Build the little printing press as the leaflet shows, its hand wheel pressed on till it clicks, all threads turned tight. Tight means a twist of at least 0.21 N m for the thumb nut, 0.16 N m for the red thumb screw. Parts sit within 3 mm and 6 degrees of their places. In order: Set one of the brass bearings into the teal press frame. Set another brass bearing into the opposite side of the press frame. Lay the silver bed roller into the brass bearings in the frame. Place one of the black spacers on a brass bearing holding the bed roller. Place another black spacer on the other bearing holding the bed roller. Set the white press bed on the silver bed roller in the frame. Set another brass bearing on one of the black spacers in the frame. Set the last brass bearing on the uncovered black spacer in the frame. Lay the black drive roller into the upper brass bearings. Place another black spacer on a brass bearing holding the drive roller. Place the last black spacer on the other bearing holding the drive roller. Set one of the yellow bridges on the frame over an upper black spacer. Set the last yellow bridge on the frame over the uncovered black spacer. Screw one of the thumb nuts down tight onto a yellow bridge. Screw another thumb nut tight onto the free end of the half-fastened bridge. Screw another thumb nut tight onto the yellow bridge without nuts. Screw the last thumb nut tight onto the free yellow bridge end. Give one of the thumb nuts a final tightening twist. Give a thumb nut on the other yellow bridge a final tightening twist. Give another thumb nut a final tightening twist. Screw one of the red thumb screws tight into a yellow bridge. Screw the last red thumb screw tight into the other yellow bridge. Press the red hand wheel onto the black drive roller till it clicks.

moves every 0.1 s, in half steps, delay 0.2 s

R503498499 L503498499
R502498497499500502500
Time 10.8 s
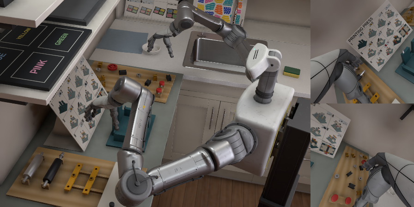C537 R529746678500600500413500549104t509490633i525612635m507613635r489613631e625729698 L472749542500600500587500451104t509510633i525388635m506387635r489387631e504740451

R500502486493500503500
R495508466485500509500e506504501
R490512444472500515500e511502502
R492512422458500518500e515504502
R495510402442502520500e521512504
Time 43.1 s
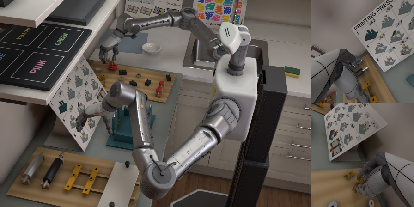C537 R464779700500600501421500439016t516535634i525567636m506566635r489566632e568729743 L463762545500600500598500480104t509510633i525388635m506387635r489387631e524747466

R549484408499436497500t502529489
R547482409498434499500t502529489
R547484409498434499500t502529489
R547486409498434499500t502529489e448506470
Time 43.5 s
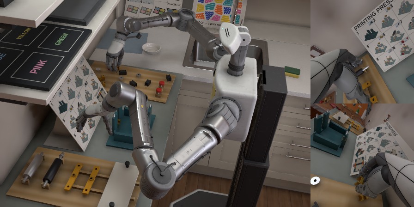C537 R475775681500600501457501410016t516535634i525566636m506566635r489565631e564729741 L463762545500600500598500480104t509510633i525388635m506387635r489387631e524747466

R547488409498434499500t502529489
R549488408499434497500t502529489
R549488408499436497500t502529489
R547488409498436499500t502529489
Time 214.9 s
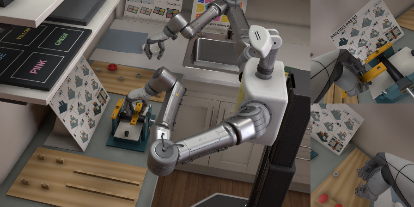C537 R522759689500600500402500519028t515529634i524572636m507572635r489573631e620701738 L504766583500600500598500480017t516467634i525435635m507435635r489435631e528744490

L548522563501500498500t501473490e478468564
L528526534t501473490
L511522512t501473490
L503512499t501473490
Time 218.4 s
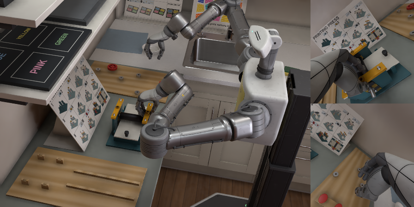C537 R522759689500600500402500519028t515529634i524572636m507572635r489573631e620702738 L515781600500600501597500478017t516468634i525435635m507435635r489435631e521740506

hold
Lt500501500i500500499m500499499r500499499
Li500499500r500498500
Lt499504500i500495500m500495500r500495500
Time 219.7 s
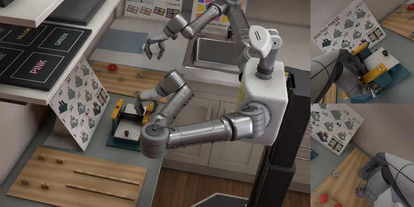C537 R522759689500600500402500519028t515529634i524572636m507572635r489573631e620702738 L515779600500600501597500478030t515472634i525426635m507427635r489426631e521739506

L501444498
L501464498
L502482497
hold
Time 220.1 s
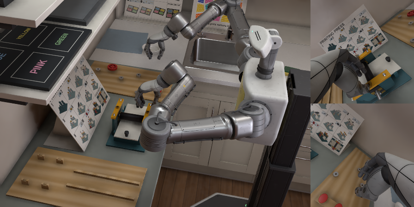C537 R522759689500600500402500519028t515529634i524572636m507572635r489573631e620702738 L515768600500600501597500478030t515472634i525426635m507427635r489426631e521732507

hold
hold
B499500503
B498500514
B496501528
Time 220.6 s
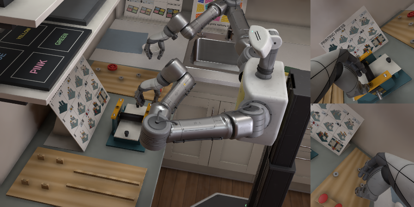C537 R522759689500600500402500519028t515529634i524572636m507572635r489573631e620702738 L515766600500600501597500478030t515472634i525426635m507427635r489426631e521730507

B494501542
B492502554
B491502563
B490502570
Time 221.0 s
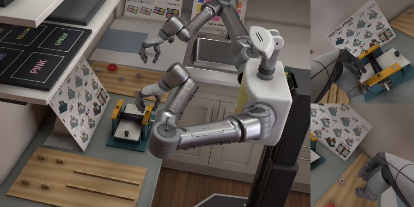C537 R515759676500600500400500509028t515529634i524572636m507572635r489573631e610702735 L516767586500600500599500487030t515472634i525426635m507427635r489426631e529730497

B489502574
B489502573
B490502569
B491501563
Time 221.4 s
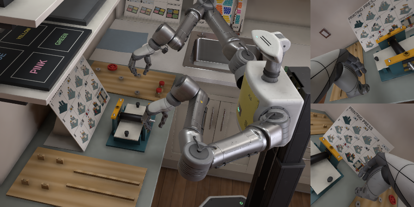C537 R503759645500600500401500489028t515529634i524572636m507572635r489573631e585702723 L524767557500600501600500508030t515472634i525426635m507427635r489426631e554730473

B493501554
B494501541
B496501527
B498501513
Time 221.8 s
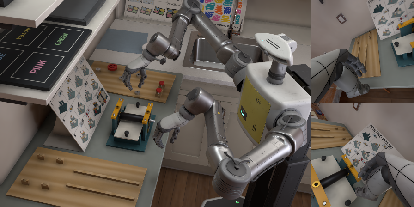C537 R499759617500600500404500471028t515529634i524572636m507572635r489573631e565702707 L535766535500600501597500526030t515472634i525426635m507427635r489426631e581730457

hold
hold
hold
hold
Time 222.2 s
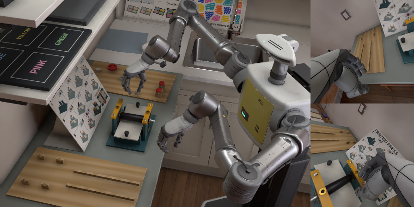C537 R499759612500600500405500468028t515529634i524572636m507572635r489573631e560702702 L537766530500600501596500529030t515472634i525426635m507427635r489426631e589730453

hold
hold
Rt499497501i501505501m500502500
Rt497486502i501518502m500511501r499490495
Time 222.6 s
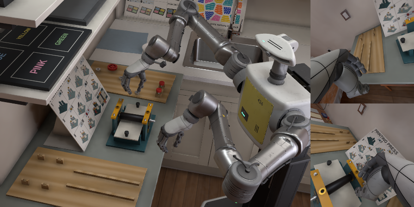C537 R499759612500600500405500468028t515529634i524572636m507572635r489573631e560702703 L537766531500600501596500529030t515472634i525426635m507427635r489426631e588730453

Rt495473501i501530501m500525502r499472474
Rt495468498i500530498m500533500r500473456
Rt496476497i500519497m500527498r500485453
Ri500510498m500515498r501498469
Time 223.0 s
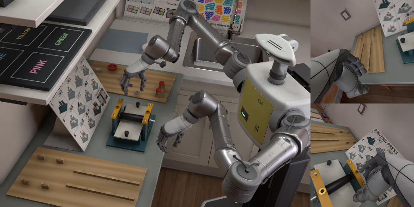C537 R499759612500600500405500468071t511508636i526598638m507592637r488550613e560702703 L537766531500600501596500529030t515472634i525426635m507427635r489426631e588730453

Rr501499489
Rr501501495
R503498499t500503501i500497501m500499500
R504500509t501507501i500493501m500495500r500501498
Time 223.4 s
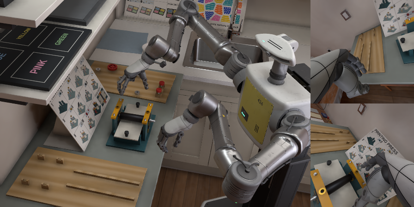C537 R499759612500600500405500468104t509490633i526612635m507612635r489542574e560702703 L537766531500600501596500529030t515472634i525426635m507427635r489426631e588730453

R505502522t501509500i500490500m500492500
R507506542500498500500t502510500i500490500m500490500
R507512561500494500500t502509500i500491500m500489500
R508518574500494500500t502510500i500491500m500489500
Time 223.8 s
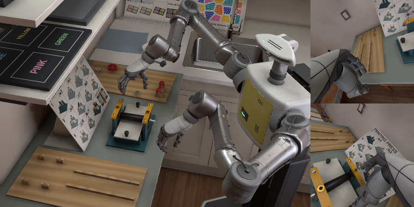C537 R499760615500600500405500468089t510499634i526602636m507606635r489544571e562702704 L537767531500600501596500529030t515472634i525426635m507427635r489426631e588730453

R508522578500494500500t502510500i500490500m500489500
R507522580500494500500t502510500i500490500m500490500
R507524580500492500500t502510500i500490500m500490500
R508526578500492500500t502510500i500490500m500490500
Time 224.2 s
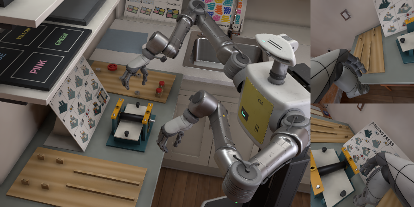C537 R500764632500600500407500463063t512511634i526590636m507591635r489544571e573705713 L537766531500600501596500529030t515472634i525426635m507427635r489426631e588730453

R508528578500494500500t500502500i500495500m500495500
R508528578500494500500t500502500i500497500m500496500
R508530578500492500500i500498500m500499500
R507532575500494500500t501510499i500494499m500495499r500500498
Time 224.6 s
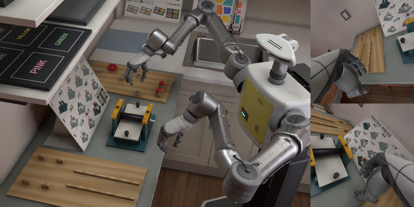C537 R501770647500600500409500459044t514520634i526580636m507581635r489544571e587708720 L537766531500600501596500529030t515472634i525426635m507427635r489426631e589730453

R508536574502494501500t500501500i500500499m500499500r500499500
R507544568502494501500t500500501r500500501
R507550561500496500500t500497500i500503500r500500501e516506505
R504552543e501510503
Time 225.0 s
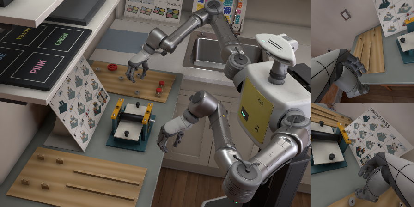C537 R502778665500600500412500453037t514524634i526577635m507578635r489543571e597709724 L537766531500600501596500529030t515472634i525426635m507427635r489426631e589730453

R503550525
R503538511
R505524503
R504508498
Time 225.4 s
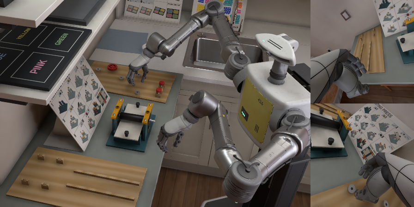C537 R502790674500600500412500452040t514523634i526579635m507579635r489543571e599710724 L537766531500600501596500529030t515472634i525426635m507427635r489426631e589730453

R504502498
hold
hold
hold
hold
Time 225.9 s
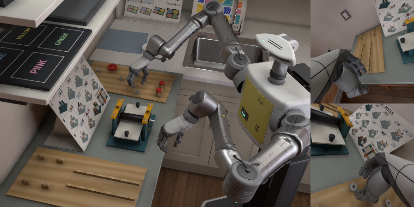C537 R502792674500600500412500452040t514522634i526579635m507579635r489543571e598710724 L537766531500600501596500529030t515472634i525426635m507427635r489426631e589730453

hold
R502496497
R503496495
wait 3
R502508501
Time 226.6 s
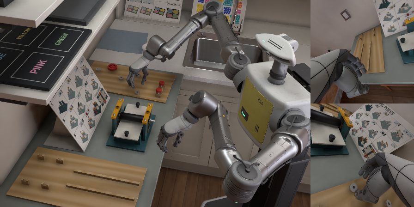C537 R502792673500600500412500452040t514522634i526579635m507579635r489543571e598710724 L537766531500600501596500529030t515472634i525426635m507427635r489426631e589730453

R501520503500498500500
R499534502
R500546500
R502546501
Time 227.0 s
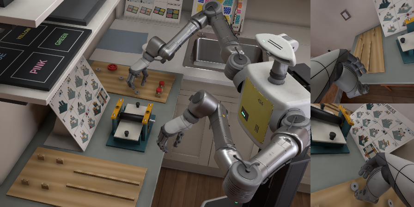C537 R502795674500600500412500452040t514522634i526579635m507579635r489543571e597710724 L537766531500600501596500529030t515472634i525426635m507427635r489426631e589730453

R503536499
R503524499
R504514498502500501500
hold
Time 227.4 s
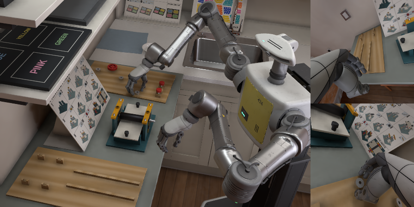C537 R502804674500600500412500452040t514522634i526579635m507579635r489543571e592711723 L537767531500600501596500529030t515472634i525426635m507427635r489426631e589730453

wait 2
Rt500501500m500499500
Rt501505500i500496500m500495500
Rt501508500i500493500m500492500
Rt501509500i500490500m500490500
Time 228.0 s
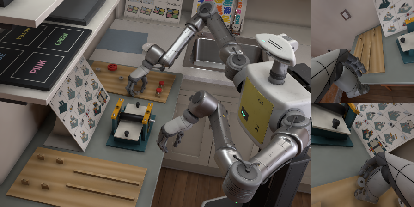C537 R502806674500600500412500452040t514523634i526579635m506579635r489543571e591711723 L537766531500600501596500529030t515472634i525426635m507427635r489426631e589730453

Rt500503500i500499500m500499500
Rt501512497i499494499m500495498r500500497
Rt502519494i499491497m500492496
Rt501519494m500490496r500500497
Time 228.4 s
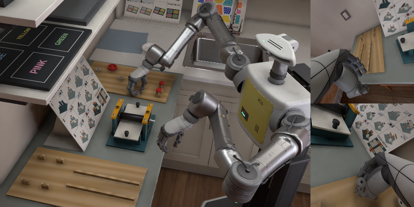C537 R502806674500600500412500452024t515530634i526571635m506570635r489543571e591711723 L537766531500600501596500529030t515472634i525426635m507427635r489426631e589730453

R503498499t501517495i499491498m500489496r500500497
Rt501517495r500500497
Rt501518494m499489496r500500497
Rt501518494r500501497
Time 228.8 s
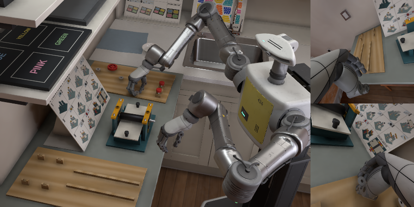C537 R502806674500600500412500452019t516535633i526569634m507570634r489543567e591711723 L537766531500600501596500529030t515472634i525426635m507427635r489426631e589730453

Rt501518494r500501497
Rt501518494r500501497
Rt501518494
Rt501518494r500501498
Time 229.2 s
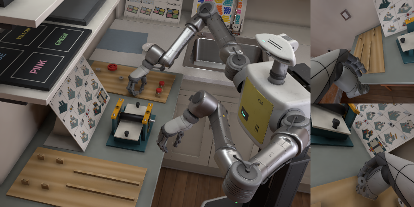C537 R502806674500600500412500452019t516534633i526569635m506570635r489544563e591711723 L537766531500600501596500529030t515472634i525426635m507427635r489426631e589730453

R503500499t501518494
Rt501518494r500502499
Rt501518494
Rt500518494
Rt500518494
R502492501t500518494
R503476499t500518494
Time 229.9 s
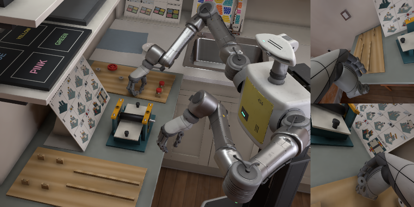C537 R502806674500600500412500452019t516534633i526569635m506570635r489547560e591711723 L537766531500600501596500529030t515472634i525426635m507427635r489426631e589730453

R500446496t500518494
R500414488500498500500t500518494
R496400469500490500500t500518494
R486404439500476500500t500518494
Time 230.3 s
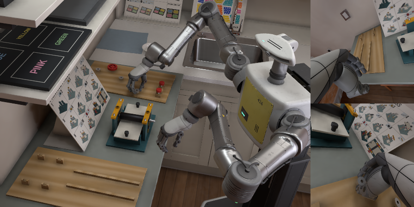C537 R501801674500600500412500452019t516534633i526569635m506570635r489547560e593710723 L537767531500600501596500529030t515472634i525426635m507427635r489426631e589730453

R478420415501460498500t500518494
R474438403501448498500t500518494
R471452399501442498500t500518494
R472460398500438500500t500518494
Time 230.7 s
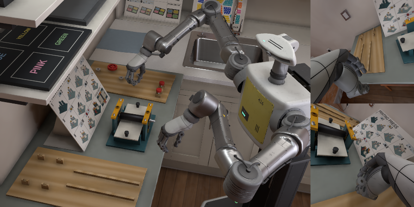C537 R499782663500600500422500438019t516534633i526569635m506570635r489547560e591709722 L537766531500600501596500529030t515472634i525426635m507427635r489426631e589730453

R474464399498436499500t500518494e399482443
R476466400498436499500t500518494e398480433
R474470399500436500500t499518494
R474474399500436500500t499518494
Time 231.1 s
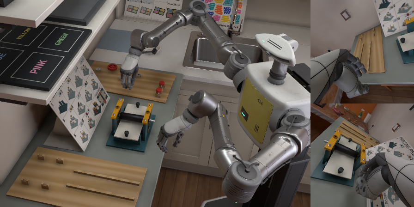C537 R492774642500600501457501410019t516534633i526569635m506570635r489547560e573706713 L537767531500600500596500529030t515472634i525426635m507427635r489426631e588730453

R473478400498436499500t499518494
R473480400498436499500t499518494
R474484399500438500500t499518494e406512387
R473490396500440500500t499518494e412516374
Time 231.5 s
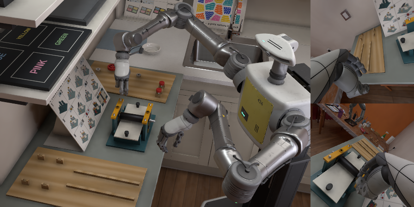C537 R486768621500600501503501400019t516534633i526569635m506570635r489547560e552705697 L537766531500600501596500529030t515472634i525426635m507427635r489426631e588730453

R476500402500448500500t499518494e426524378
R481516417500460500500t499518494e442526390
R487524442501476503500t499517494e460524421
R495524471501488503500t499517494
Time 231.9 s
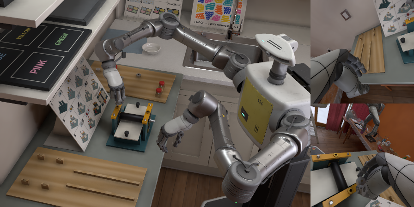C537 R480767599501600500546500411019t516534633i526569635m506570635r489547560e534708672 L537767531500600501596500529030t515472634i525426635m507427635r489426631e588730453

R500516493t499518494
R504506500t499517494
R504500500t499517494
Rt498517494
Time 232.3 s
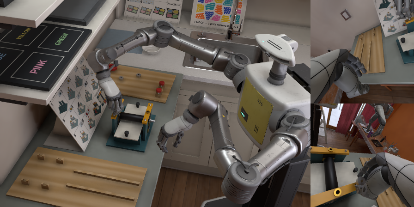C537 R478772591500600500556500417019t516534633i526569635m506570635r489547560e529712662 L537767530500600501596500529030t515472634i525426635m507427635r489426631e588730453

Rt498517494
R500500500t498517494
R499502502500502500500t498517494
R498506503t498517494
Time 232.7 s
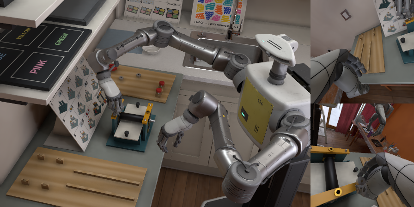C537 R478772591500600500556500417019t516534633i526569635m506570635r489547560e529712663 L537766531500600501596500529030t515472634i525426635m507427635r489426631e588730453

R498510503t498517494
R501512503t498517494
R503510499t498517494m501490496
R503506499t498517494
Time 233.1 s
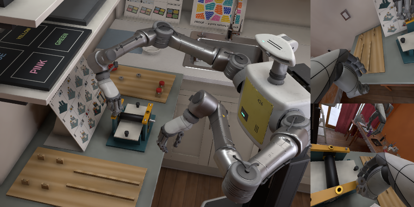C537 R477774592500600500555500417019t516534633i526569635m506570635r489547560e529713662 L537766531500600501596500529030t515472634i525426635m507427635r489426631e588730453

R503506499t498517494
R503506499t498518494m499490497
Rt498518494
Rt498518494
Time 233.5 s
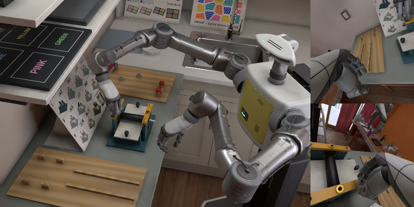C537 R477775592500600500555500417019t516534633i526568635m507570634r489547560e528714662 L537766531500600501596500529030t515472634i525426635m507427635r489426631e588730453

Rt498518495
Rt498518495
R503506499500508500500t498518494
R503504499500522500500t498519494
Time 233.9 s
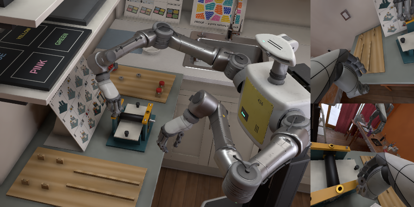C537 R477775592500600500555500417019t516534633i526568635m507569635r489547560e528714662 L537766531500600501596500529030t515472634i525426635m507427635r489426631e588730453

R503504499500552500500t498519494m500491497e519480538
R503504499502588501500t498519494
R503502502502604501500t498518494i498492497e544444561
R502500501499598502500t498517494i498491497
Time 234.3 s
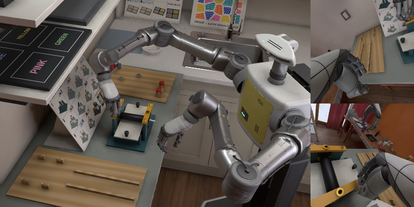C537 R477776592500600500538500408019t516534633i526569635m507569635r489547560e531712667 L537767531500600501596500529030t515472634i525426635m507427635r489426631e588730453

R502500501499588502500t498517494e539424510
R501500498499578502500t498518494
R501500498499566502500t498518494
R503498499499558502500t498518494e516448475
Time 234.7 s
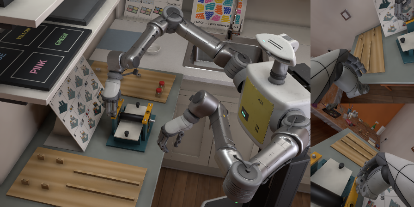C537 R477776592501600501469501405019t516534633i526569635m507569635r489547560e540698676 L537766531500600501596500529030t515472634i525426635m507427635r489426631e589730453

R503500499499554502500t498519494i498492498e503492499
R503502499499562502500t498518494e489536521
R503500499499584502500t498519494e479546511
R501500498501604503500t498518494
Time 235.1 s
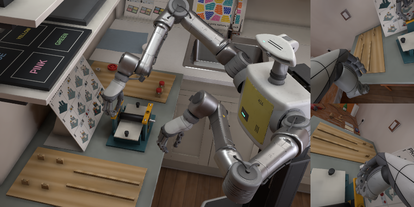C537 R477776591501600501430501428019t516534633i526568635m507569635r489547560e544687673 L537766530500600501596500529030t515472634i525426635m507427635r489426631e588730453

R500500496502616501500t498518494
R500500496502620501500t498518494e465484398
R498500496502620501500t498518494i498493498m500492497
R498500496502620501500t498519494e469488372
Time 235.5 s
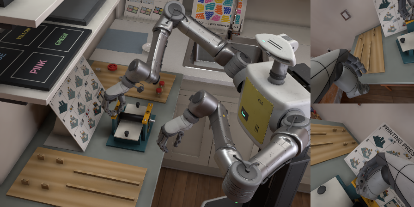C537 R478776591501600500400501492019t516533633i526568635m507569635r489547560e539692669 L537766531500600501596500529030t515472634i525426635m507427635r489426631e588730453

R499500497503622499500t498520494i499495498
R499498497503622499500t498520493
R498500496504620498500t498520493e485518377
R498500496504612498500t498520493
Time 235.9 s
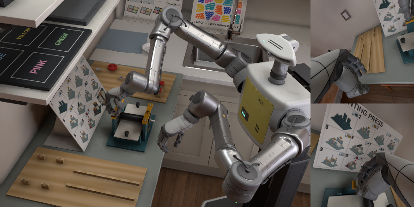C537 R477776591500600498431501573019t516532634i525567635m507568635r489547560e534689646 L537766531500600501596500529030t515472634i525426635m507427635r489426631e588730453

R500498496503582499500t498520494
R499498497501546498500t498513496i499496499m500493498
R500498500501506498500t499503499i500498499m500497499
R502496501500470500500t500498500i500499500m500499500e503490507
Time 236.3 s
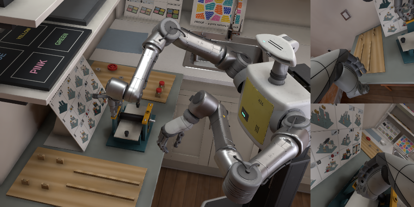C537 R477776591499600500502500600019t516534633i526568634m507570635r489547560e531693627 L537767530500600501596500529030t515472634i525426635m507427635r489426631e588730453

R502496501498428499500i500500499
R503498502499396497500t500499500i500501500m500500499
R508498503498382499500t500499500i500502500e515478589
R508498503498378499500t500497500i500503500m500502499e518486603
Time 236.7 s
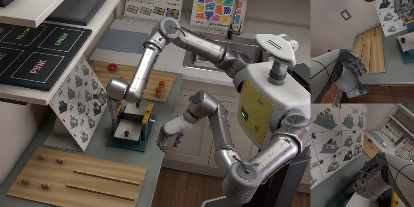C537 R476776591500600500482499598021t516532633i526568634m507571636r489547560e532691630 L537767530500600501596500529030t515472634i525426635m507427635r489426631e588730453

R508498503498380499500i500502500m500502500e519500613
R507498504498380499500e520514619
R505500503498378499500e524524619
R505500503497380498500i500501500m500501500r500499502
